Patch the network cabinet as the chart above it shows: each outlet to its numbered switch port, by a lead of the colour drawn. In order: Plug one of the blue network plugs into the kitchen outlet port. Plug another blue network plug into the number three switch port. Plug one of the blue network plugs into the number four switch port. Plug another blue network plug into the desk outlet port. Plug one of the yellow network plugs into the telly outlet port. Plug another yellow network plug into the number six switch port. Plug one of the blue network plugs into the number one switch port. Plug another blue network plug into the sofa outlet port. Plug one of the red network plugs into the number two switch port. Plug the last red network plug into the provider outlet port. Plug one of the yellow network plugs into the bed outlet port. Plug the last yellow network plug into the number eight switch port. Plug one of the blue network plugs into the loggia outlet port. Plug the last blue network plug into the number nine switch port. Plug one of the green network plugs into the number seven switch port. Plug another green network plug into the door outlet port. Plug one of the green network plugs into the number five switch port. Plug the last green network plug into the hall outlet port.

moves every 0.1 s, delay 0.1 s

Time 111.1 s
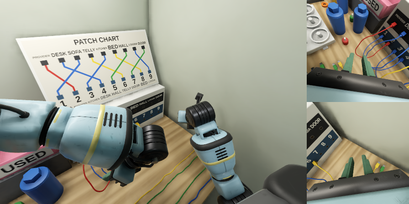C534 R541607366506574567600500490025e566622284 L463605303434574506509500600025e435530277 E478534

R472500497500496500500 L481500486500496500500 B504490481
R469501496500495500500 L479500485500495500500 B504490479
R467500496500495500500 L478499484500495500500 B504489478
R467500495500496500500 L478500483499495500500 B504489478
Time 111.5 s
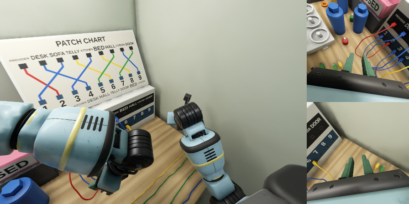C534 R528607365502574567600500497025e560622285 L454605297433575503503499600025e426528274 E478534

R469500494500496500500 L479500483499496500500 B504489479
R470500494500496500500 L481500483500496500500 B504489479
R472499494500496500500 L482499484500496501500 B504490481
R475500494500496500500 L484500486500496501500 B504492483
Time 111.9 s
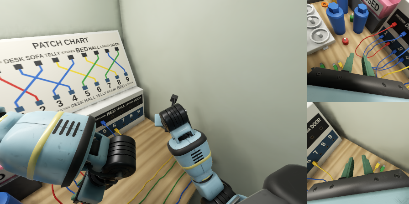C534 R514607362498574567600500503025e552621286 L446605290433575498497500600025e418526271 E478534

R479500495500497500500 L487500488500497500500 B503493486
R483500495500498500500 L489500490500498500500 B502494488
R489500496500498500500 L493500493500498500500 B501496492
R494500498 L497500496 B501498495
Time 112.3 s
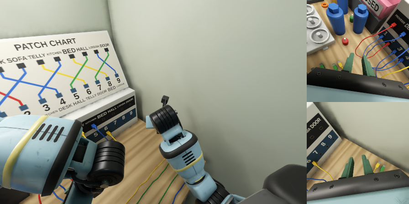C534 R506607360496574567600500507025e548621285 L440605285433574495493500600025e413525270 E478534

hold
R498500500
L499500500
hold
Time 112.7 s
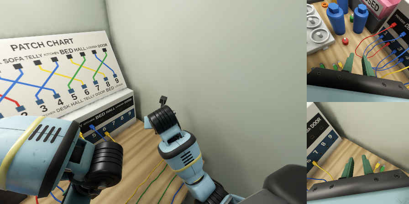C534 R505607360495574567600500508025e548620285 L440605284433574495492500600025e412525270 E478534

R501500500
hold
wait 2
R505504499500504500500 L502504496500496500500
R510509499500509500500 L503509492500491500500
